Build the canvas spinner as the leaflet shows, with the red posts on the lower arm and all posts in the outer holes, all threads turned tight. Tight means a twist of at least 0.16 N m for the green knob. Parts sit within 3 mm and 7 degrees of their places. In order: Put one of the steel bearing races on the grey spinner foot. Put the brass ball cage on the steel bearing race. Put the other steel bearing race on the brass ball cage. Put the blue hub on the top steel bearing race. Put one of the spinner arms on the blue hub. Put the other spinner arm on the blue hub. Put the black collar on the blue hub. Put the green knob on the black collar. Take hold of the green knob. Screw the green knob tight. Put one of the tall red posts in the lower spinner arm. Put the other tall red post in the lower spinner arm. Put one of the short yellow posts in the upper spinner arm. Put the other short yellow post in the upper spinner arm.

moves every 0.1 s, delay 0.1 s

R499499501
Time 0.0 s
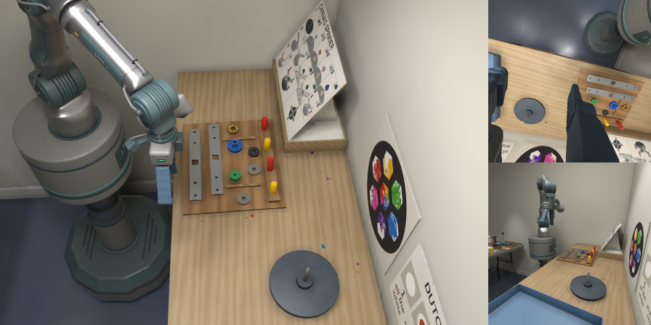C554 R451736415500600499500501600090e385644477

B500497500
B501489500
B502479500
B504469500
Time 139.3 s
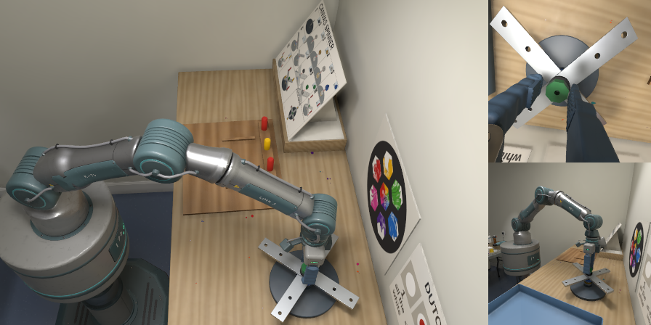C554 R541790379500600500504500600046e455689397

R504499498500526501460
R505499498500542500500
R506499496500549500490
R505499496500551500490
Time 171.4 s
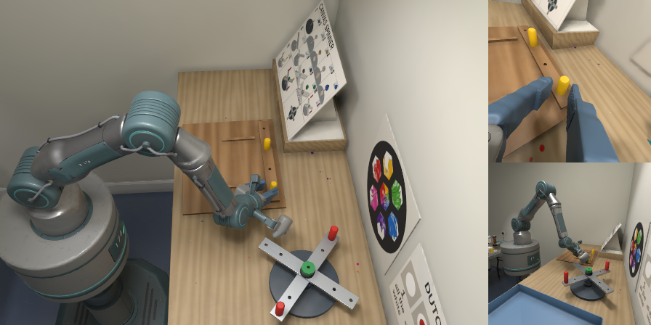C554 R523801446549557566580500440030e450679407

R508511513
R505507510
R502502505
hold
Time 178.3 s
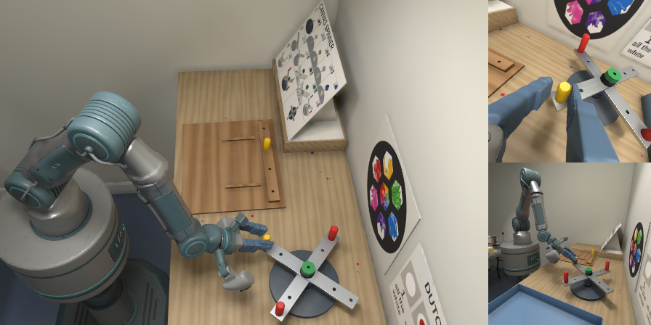C554 R517788393578558523529499404030e432663391

hold
R499498500
R498496498
R491489497
R483483501500499500500
R478482521501496500500
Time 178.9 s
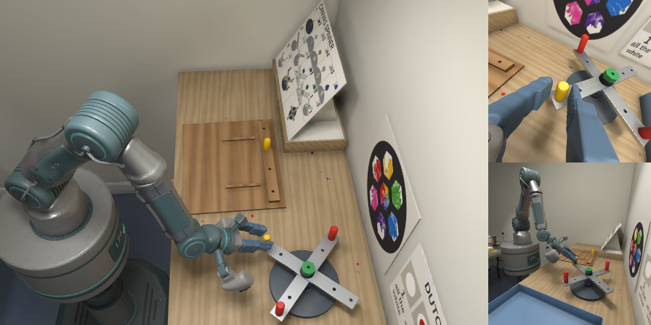C554 R514785392578558523529499404030e427660391

R481486543501493501500
R491496559501490501500
R500505565501488501500
R505510566501487501500
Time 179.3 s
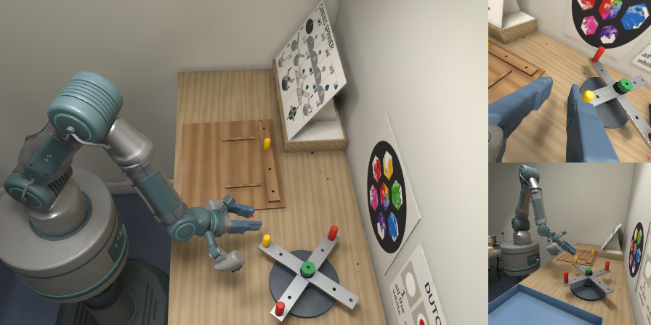C554 R508781411574558533540501408030e427657401

R506510566501486500500
R505511567501486500500
R505511567501487499500
R505511566501487499500
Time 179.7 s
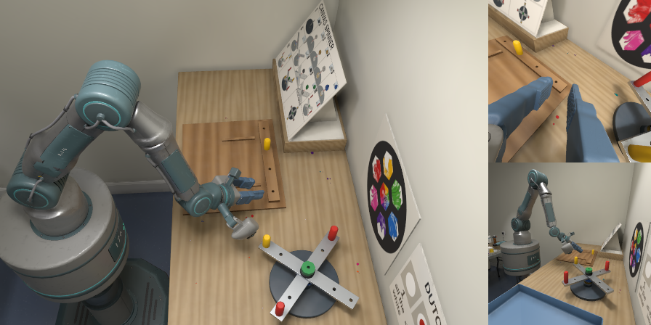C554 R511787440566559547557502418030e434662413

R506510565501487498500
R506510565501488498500
R506512565501488498500
R507515561501489497500
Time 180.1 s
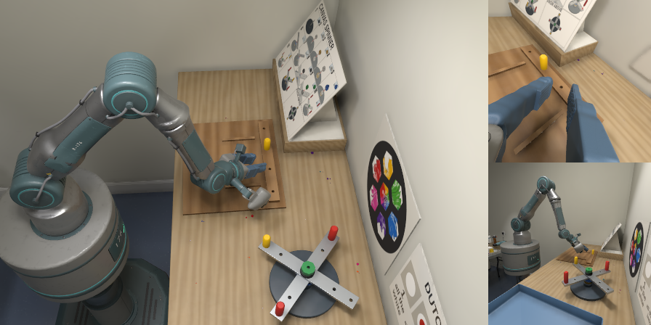C554 R514792469558557559571501429030e441669427

R507517553501491497500
R506517537501494499500
R505514520
R503508507
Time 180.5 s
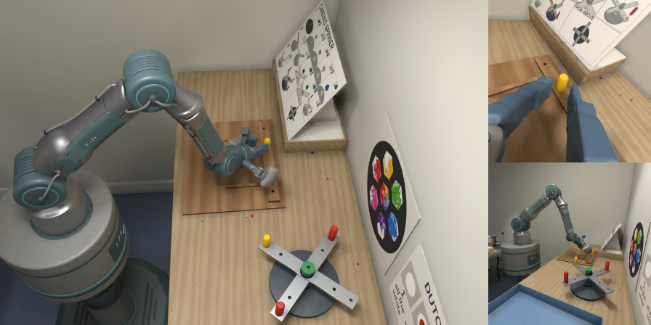C554 R517798488552555565578500438030e445676435

R501502501501500499500
hold
hold
hold
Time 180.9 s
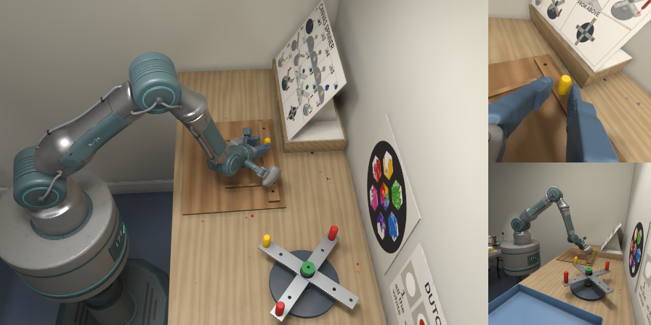C554 R518801490552554566578500438030e447679437

hold
R499498498
R499498497
hold
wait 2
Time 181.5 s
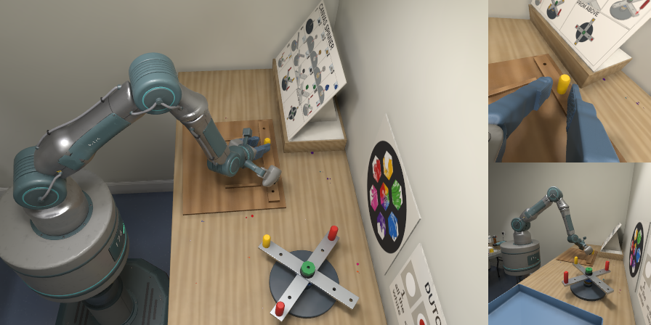C554 R518801489552554566578500438030e447679437

R504503506
R509508513
R509509513
R507506509
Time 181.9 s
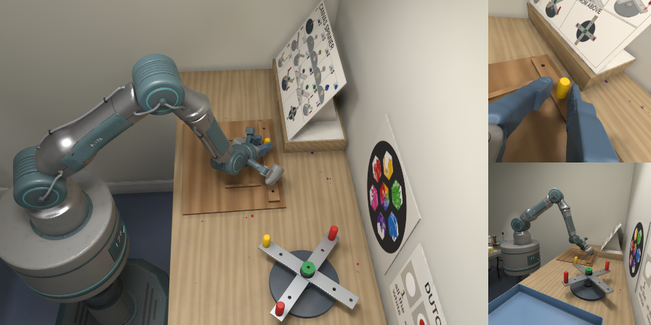C554 R521803493552555566579500438030e448682439

R503502504
hold
hold
hold
R498498500500500500470
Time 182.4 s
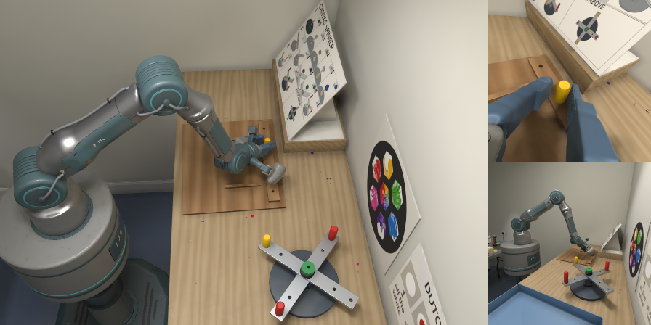C554 R522805495552554566578500438030e450684440

R497498500
hold
hold
hold
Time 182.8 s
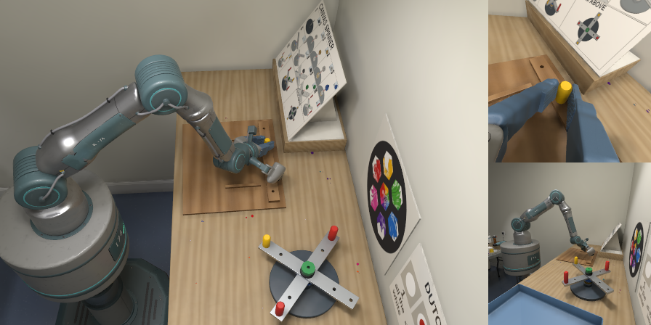C554 R522805495552555566578500438020e449684440

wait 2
R499493500
R499487500
R499481499
R500476497
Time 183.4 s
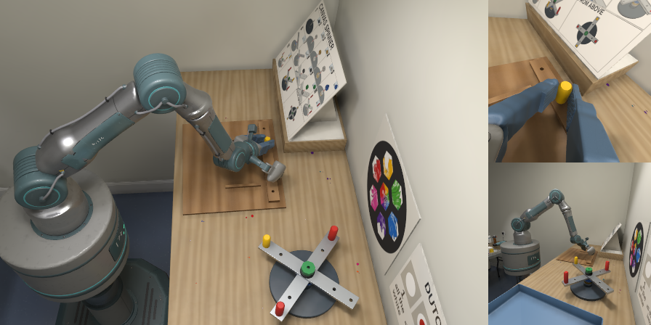C554 R522802495552555566578500438020e447680440

R503465488501501498500
R508457477503503497500
R513461462503505498500
R518470451503507500500
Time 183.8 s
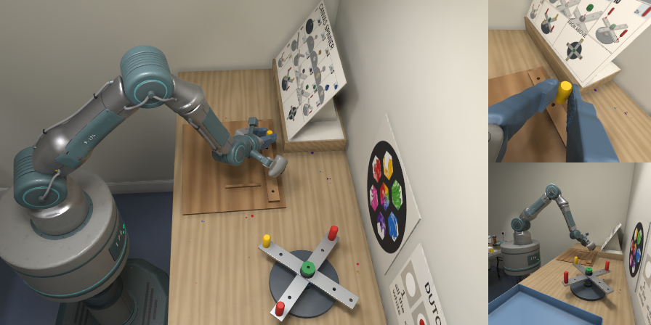C554 R524787489556552565576499435020e441671432

R521479445503507501500
R522484442502507501500
R522487441502508501500
R521487442502508501500
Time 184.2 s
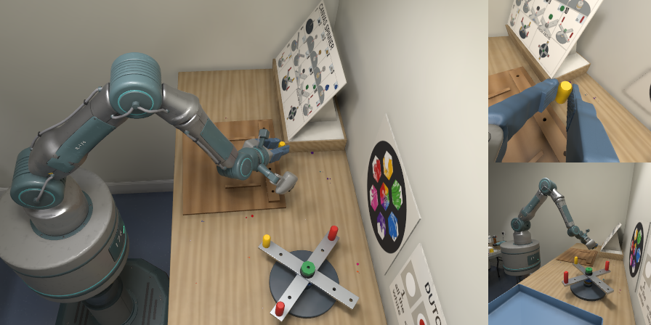C554 R534778464561550561569503428020e441668419

R521488442501507501500
R521487442501507501500
R521488442501506501500
R521488442501506500500
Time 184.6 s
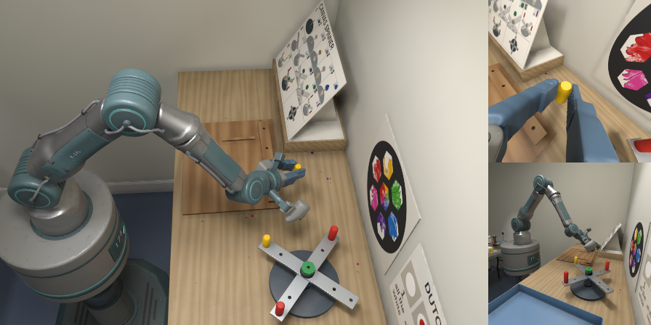C554 R542774442566550556562506422020e440668409

R521488442500506500500
R521488443500506499500
R521487443499506499500
R521487442498505499500
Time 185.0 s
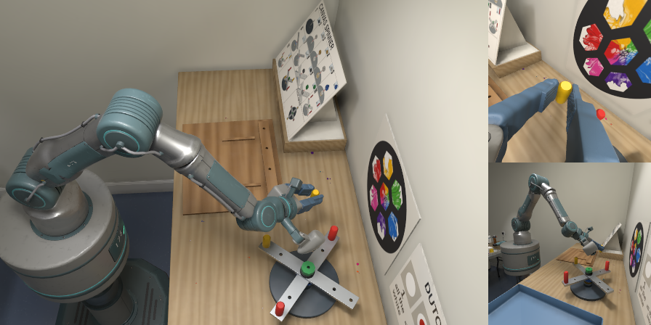C554 R553769413570550551555507417020e441671395

R520488442498505499500
R520488442498506499500
R521487443497506498500
R521488443496505498500
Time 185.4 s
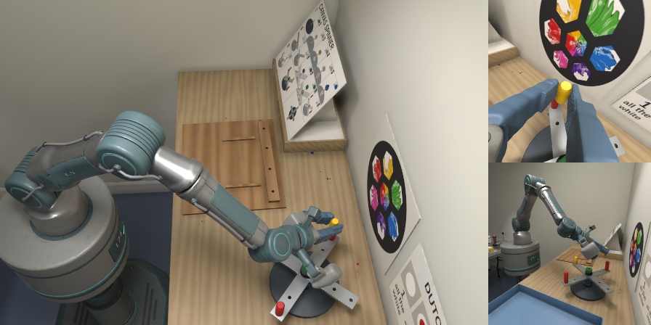C554 R562764387574551544549504413020e443676385

R521493443496505498500
R520500444497505498500
R517518453498505500500
R513534465498504502500
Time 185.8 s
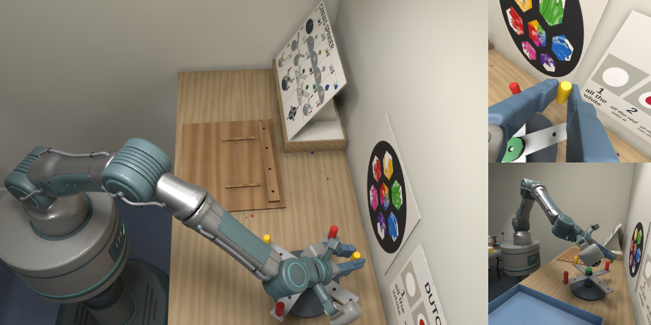C554 R572763362578551536543499410020e447688375

R507538481499502502500
R501533494500501502500
R498524501
R498516503
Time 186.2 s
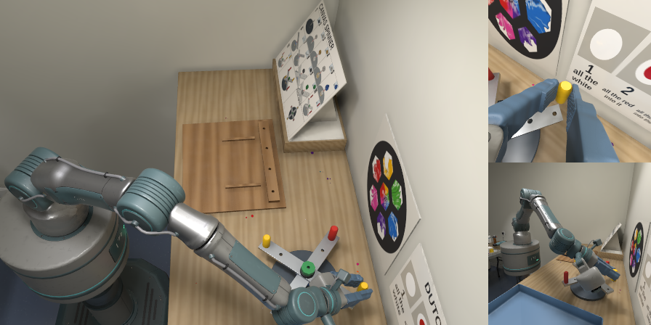C554 R575778354577554534541500409020e451697371

R499508502
hold
hold
hold
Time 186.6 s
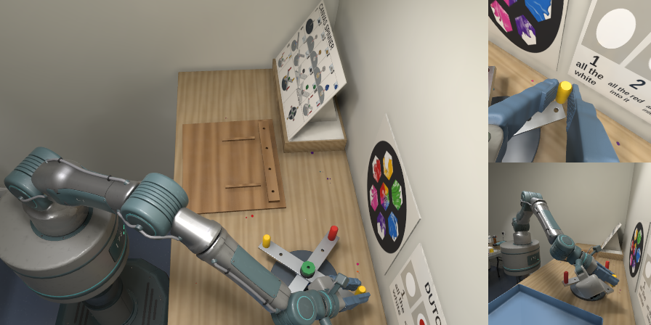C554 R575782354577554534541500409020e452700371

hold
hold
R498499502
R498498503
R498498503
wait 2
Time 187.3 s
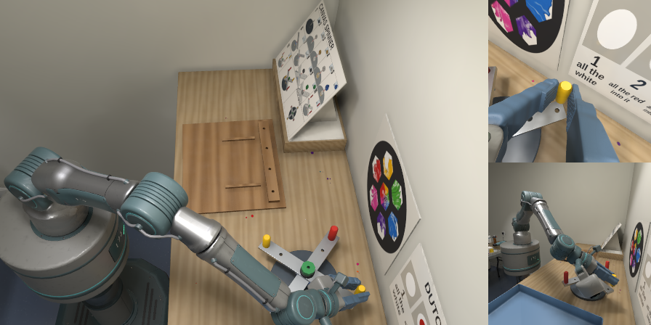C554 R575782355577554534541500409020e452700371

R495501500
R491505498
R491504497
R492502498
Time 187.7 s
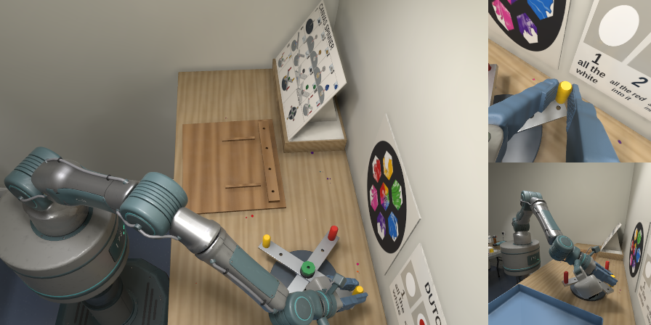C554 R573784354577554534541500409020e451699370

R494501499
R497501500
R498501501
R499501501
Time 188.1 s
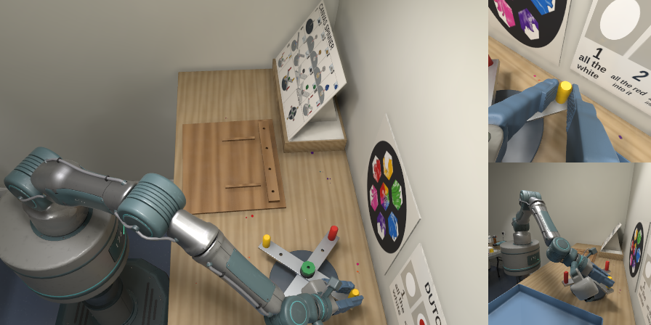C554 R571786353577554534541500409020e451699370

R499501501
hold
R498500501
R498501501
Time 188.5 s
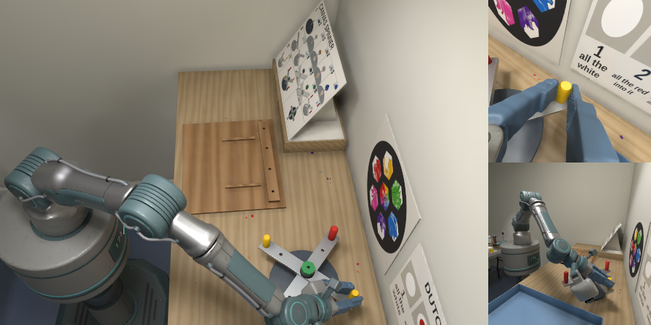C554 R571786353577554534541500409020e451700369

hold
hold
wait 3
R499499501
R499500501
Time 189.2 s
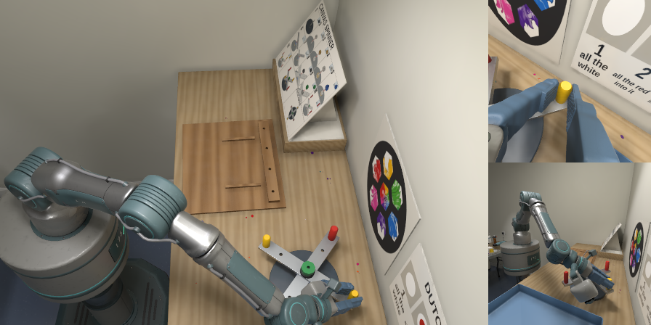C554 R571787353577554534541500409020e451700369

R499501502
R498501502
R498500501
hold
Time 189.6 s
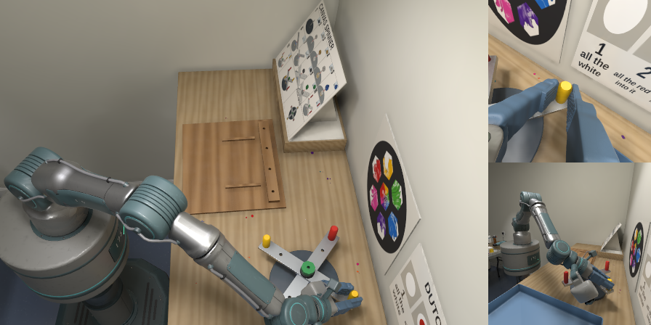C554 R571788353577554534541500409020e451701369

hold
hold
R499498501500500500510
hold
hold
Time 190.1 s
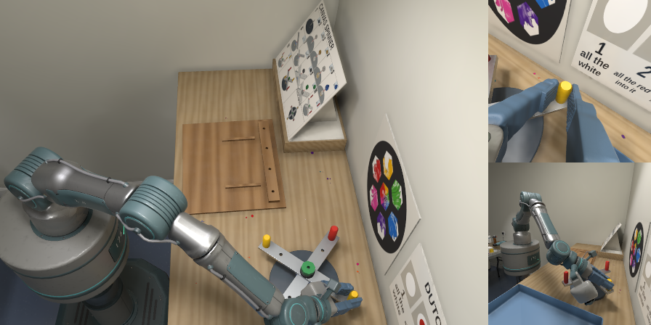C554 R571788353577554534541500409022e451701369

hold
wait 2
R499498500
R499496499
R494491497
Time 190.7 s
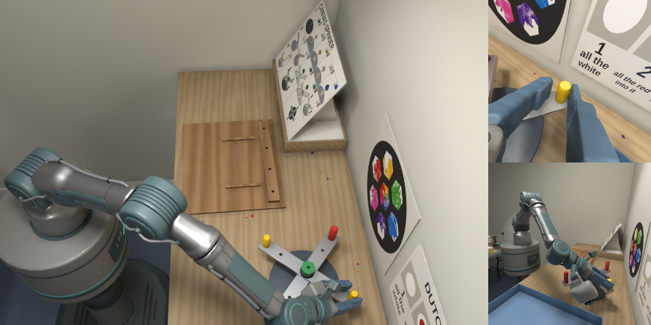C554 R571788353577554534541500409030e451701369

R486485495
R476475491
R469465489
R465457487
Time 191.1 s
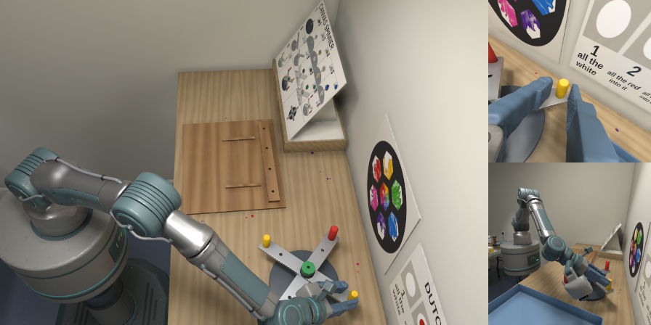C554 R566782350577554534540500409030e447694368

R463454487
R463452487
R466454487
R472462490
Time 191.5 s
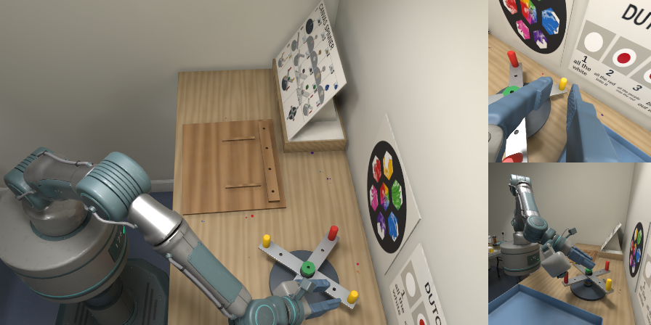C554 R548761343577554534540500408030e431674368

R479473493
R488486497
R496495499
hold
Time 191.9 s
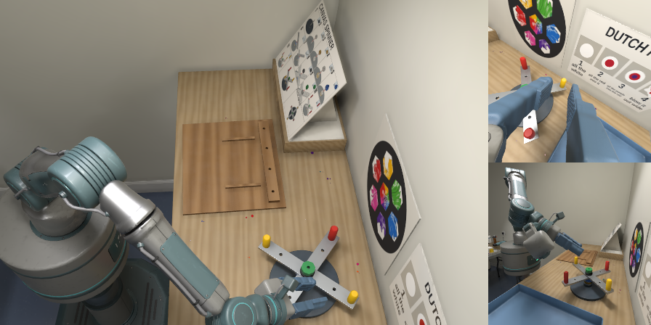C554 R541752340577555534540500409030e427669369

R499498502
hold
hold
hold
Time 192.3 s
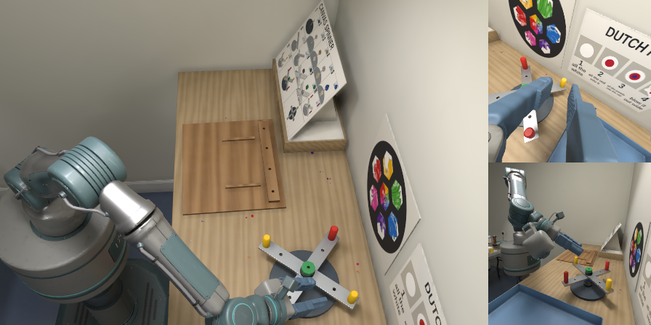C554 R541752340577555534541500409030e427669369

hold
hold
hold
hold
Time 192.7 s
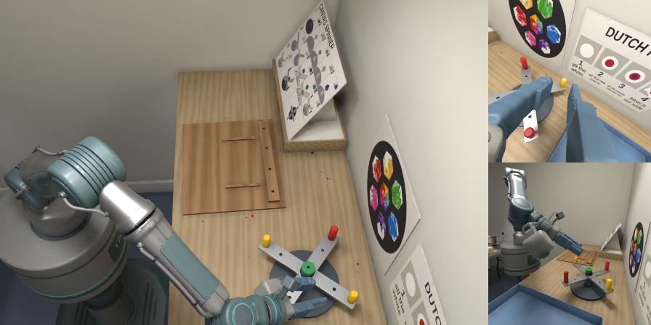C554 R541752340577555534541500409030e427669369

hold
hold
hold
hold
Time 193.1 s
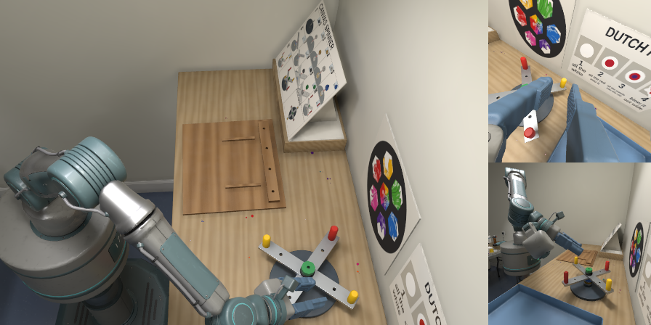C554 R541752340577555534541500409030e427669369

done
